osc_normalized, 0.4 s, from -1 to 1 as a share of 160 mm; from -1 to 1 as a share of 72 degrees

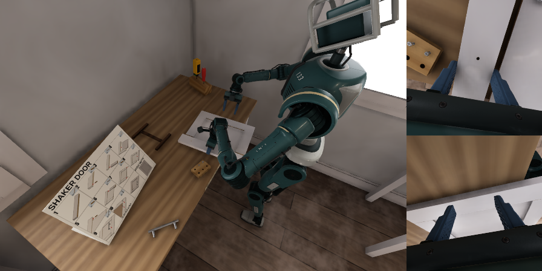R 432 -108 867, -3 42 -91, -100 -8 0, 67. L 401 223 859, 17 1 -98, 9 -100 0, 57. Base. Camera 137 825 1719, 30 -58 -75, -88 -48 2

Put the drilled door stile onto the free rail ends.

[0.000, 0.000, 0.000, 0.000, 0.000, 0.000, -0.22, -0.005, -0.009, -0.037, -0.001, -0.006, -0.002, 0.15, 0.000, 0.000, 0.000]
